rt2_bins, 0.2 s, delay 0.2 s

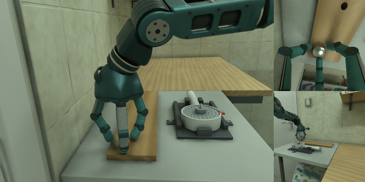R 532 205 832, 0 0 -100, -100 3 0, 43, tips 0 -30 152, 26 15 152, -26 15 152. Base. Camera 358 556 1064, 34 -89 -31, -94 -35 -4

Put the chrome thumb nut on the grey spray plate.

0 128 128 128 128 128 128 210 128 136 128 120 123 128 135 124 128 128 128 128
